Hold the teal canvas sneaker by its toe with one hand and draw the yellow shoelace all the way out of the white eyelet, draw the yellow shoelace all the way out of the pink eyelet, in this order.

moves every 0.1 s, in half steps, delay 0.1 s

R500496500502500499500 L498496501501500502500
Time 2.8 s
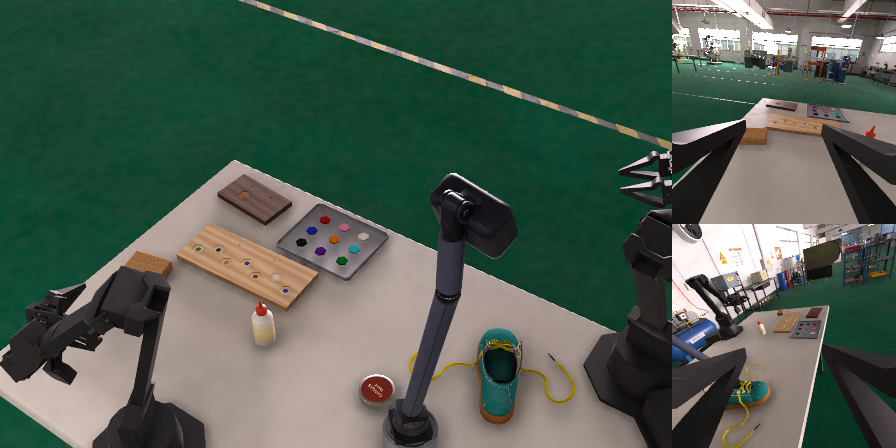C542 R621768567404521516521525594066 L377801533538515591592497462066

R495498504504498498500 L503494505499502503500
R489502510506492495500 L508494512495506507500
R482510513507484492500 L518494520486514509500
R475518517508476489500 L529494528481522511500
R469526515509470487500 L543494535477528513500
R461532512509464487500 L553494541473534513500
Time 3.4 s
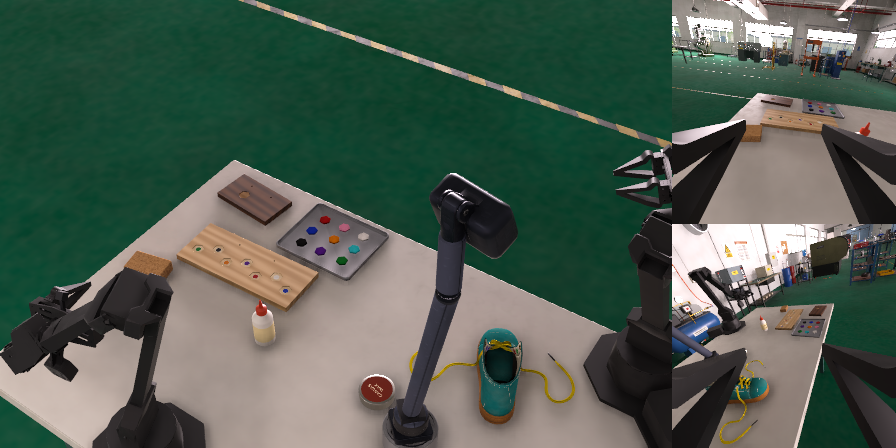C542 R619769568403524510516522596066 L379802536543520588590495457066

R456536510511460486500 L564490545472536516500
R453538509511458486500 L570486549473538517500
R452540505511456486500 L580480550475540521500
R451540504511456486500 L589474551478540524500
R449542500511456486500 L599472554479540526500
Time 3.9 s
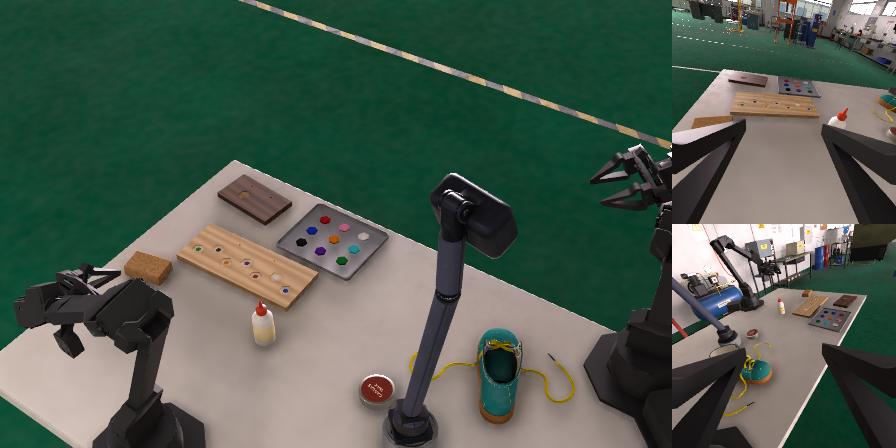C542 R611777569406532487492516598066 L392802544560539570578489439066

R448542498514456487500 L612472557481542525500
R447544496514456487500 L622470559484542523500
R446544495514456489500 L632464558491542522500
R446544493514456489500 L640462557495540518500
R446544490514456491500 L648460553499538516500
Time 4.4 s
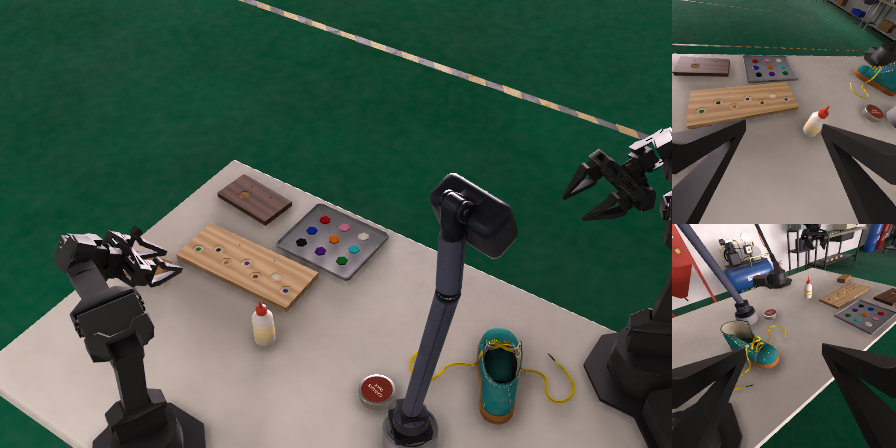C542 R600786568418543462462510592066 L416798555570558542559487420066

R448544489514458493500 L652460544501538511500
R447546488514456493500 L652462536502536508500
R448546485516456492500 L654466526503534505500
R448548480516456492500 L654474521502532504500
R449548478515456495500 L657482518502530504500
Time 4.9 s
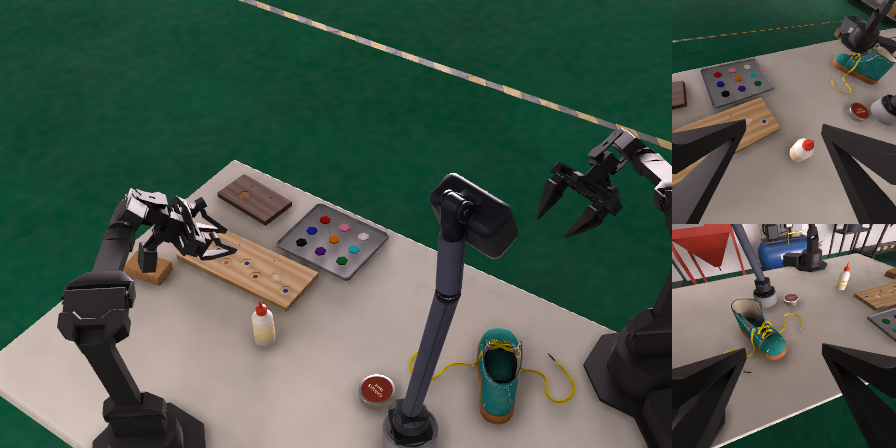C542 R591795566433550446440506580066 L442793561573563525541489410066

R451550477515456495500 L658490515501528502500
R450550475514456498500 L661496511500528500500
R449552473514456498500 L661500507497526499496
R450554469515456499500 L660504501496524497500
R450556466515456499500 L660508492496520497495
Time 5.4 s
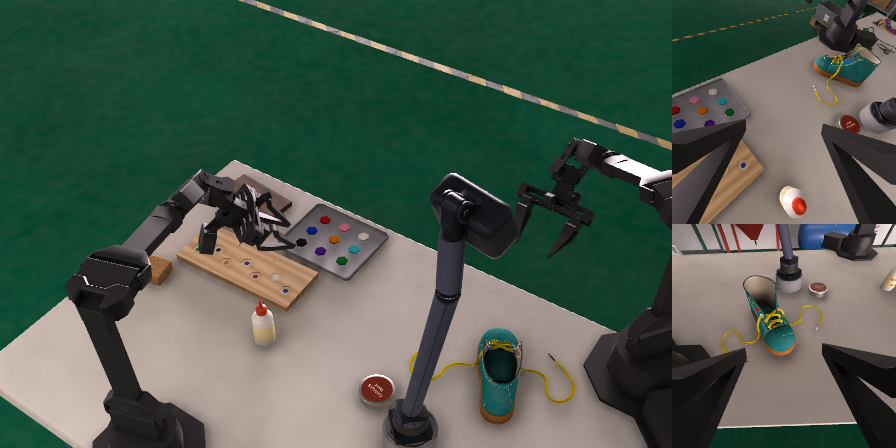C542 R582805560453558433420503559066 L471793563575565510524487404062

R454562460514456498500 L659512484496518497500
R460568453513456498500 L655516477495516498496
R462570449510456497500 L653516471494514496500
R467570449508460498500 L652516465494512496496
R471566454508466498500 L653516458493510495500
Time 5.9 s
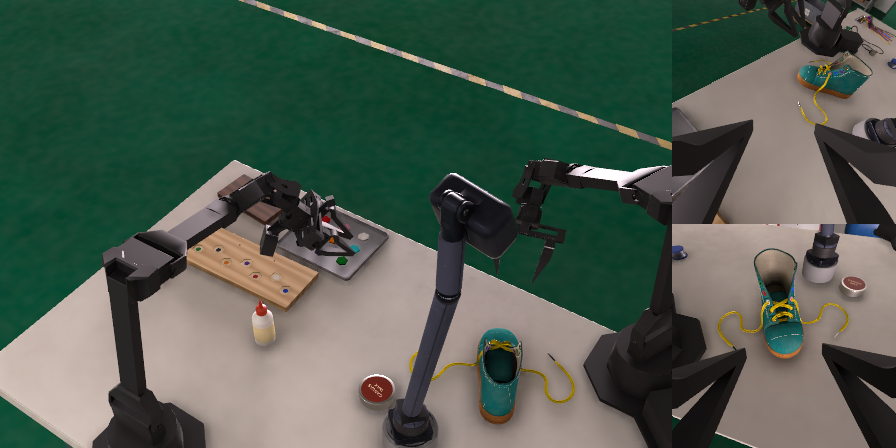C542 R574819552476565428405500531066 L503799559576565496511481402050

R478562459506474499500 L653516449493510495495
R484552468504482500500 L650520443493508495500
R489540477 L648524438491506495494
R495528485502494499500 L641528434491504495500
L637534430493504495496
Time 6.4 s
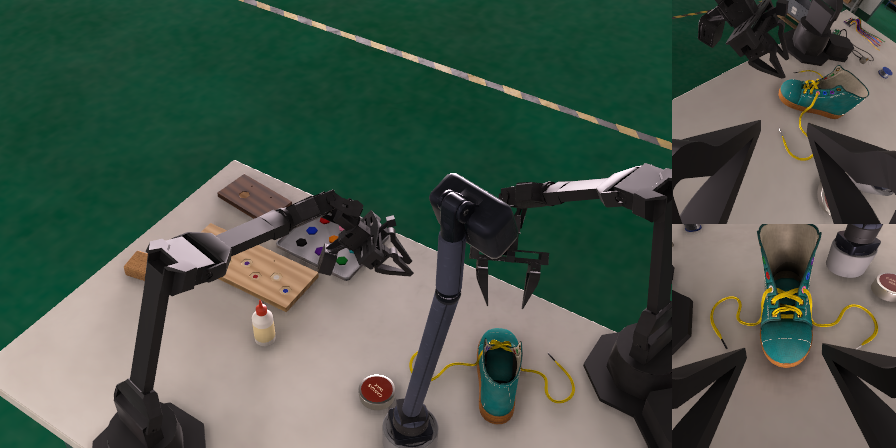C542 R570829546487567427402499517066 L528805550576564488506474404038

L626534430493504495500
L613534435495502494497
L595528443
L577522452497500495500
L560514462
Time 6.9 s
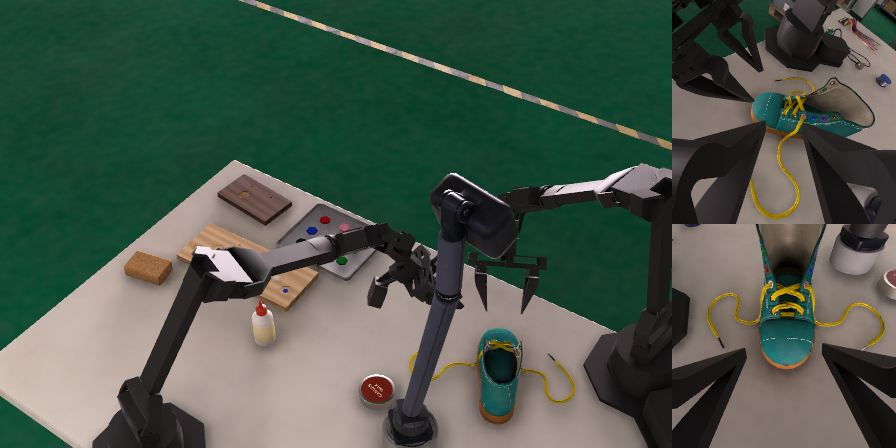C542 R570831545488568427401500516066 L550815537576563483504469405031

L544506472
L532496483
L520488490
hold
hold
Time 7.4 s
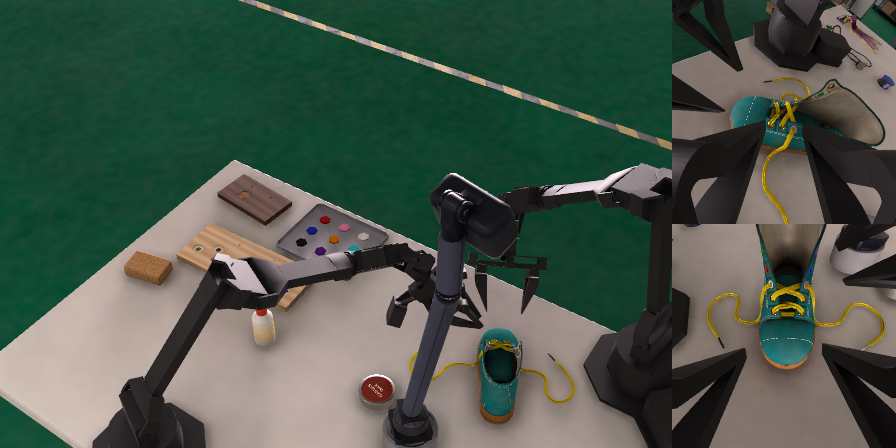C542 R570831545488568427401500516066 L558820531576562482504467406031

R498502496500500500497 L509480500502498495497
R494504487499502498500 L510492493499498494500
R491508476496504495500 L514504487497496493497
R486516467495508494500 L518512482494494492500
R485524460493508495500 L524518480493492490497
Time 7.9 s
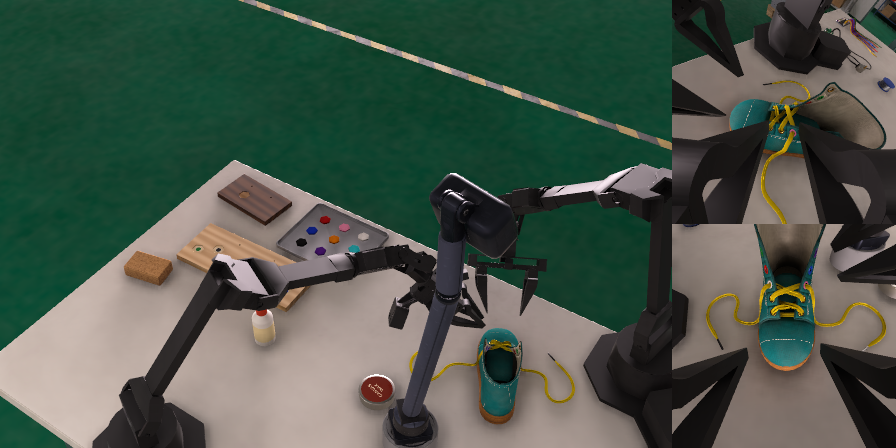C542 R569831544488568427401501517063 L559820530577561482504467406026

R485532460493508495500 L525514483
R487536464 L523512487497494493497
R490536474496504497500 L515510490
R494534483 L512504492498498496497
R497528488 L506500495
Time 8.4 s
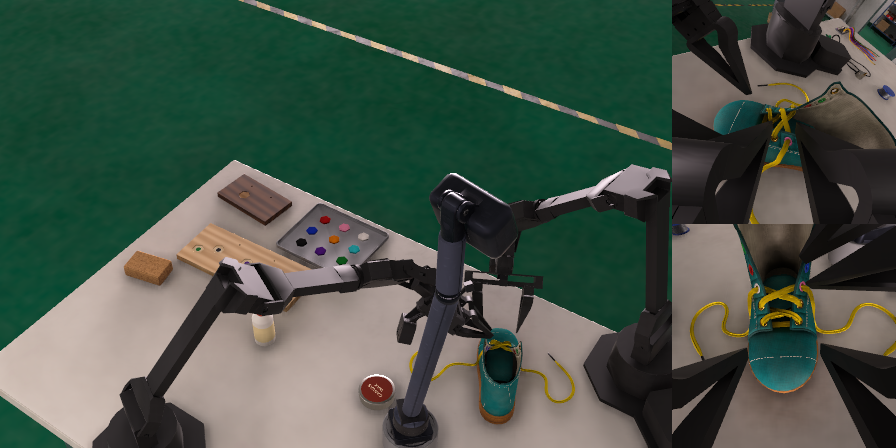C542 R567837537487565425402505521063 L562825528580557483507464407020

R498520492 L505496496500500496497
R498516492
R498516492499500498500
hold
hold
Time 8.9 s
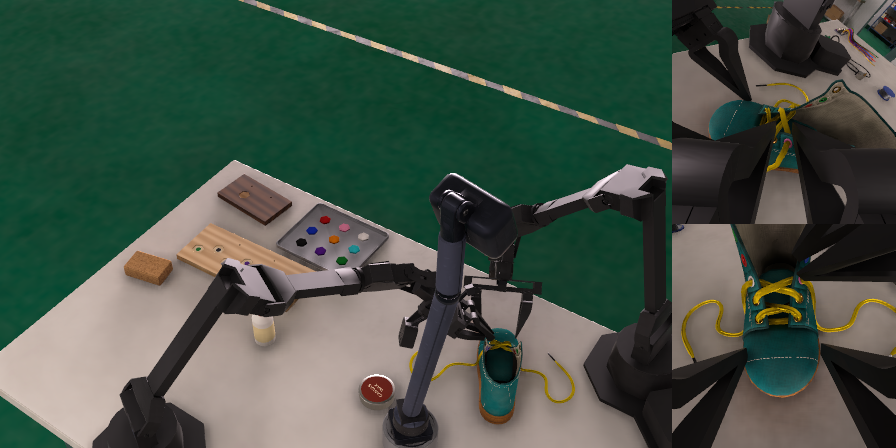C542 R567839537486565425403505523064 L563826527581556483506463407014

R500514491498498501497
hold
R498514492498498501497
R498514492500498500497
hold
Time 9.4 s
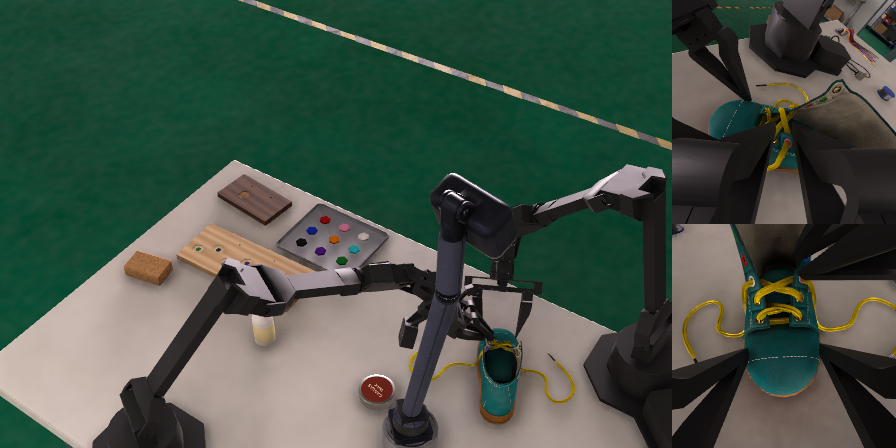C542 R567839537486565425403506523061 L563826527581556483506463407014

R497514493500498500497
R497514493501496502497
R496514491499496503497
hold
R494514492499496503497
hold
R494514492499496503497
hold
R495514494499496503497
hold
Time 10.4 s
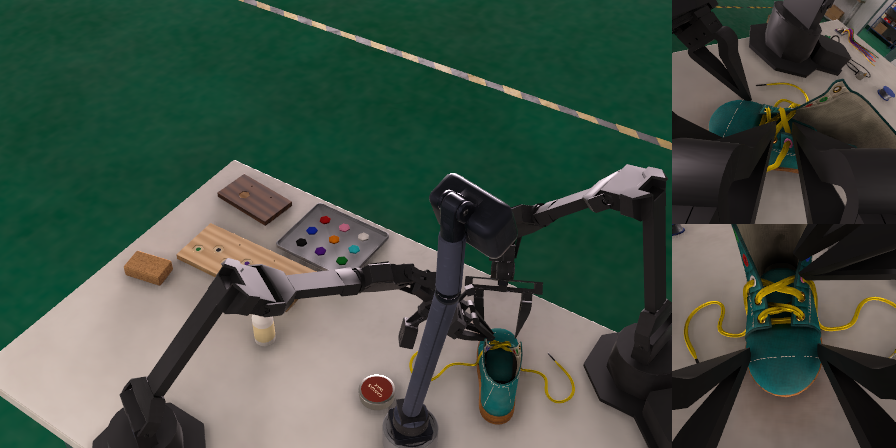C542 R567839537487565425403507523058 L563826527581557483506463407014

L504490498
R495514494499496503497 L509494500501496497500
L513498500503494496500
L518504500505492497500
L520504499507492497500
R495514494501498502497 L517504498
L513500500
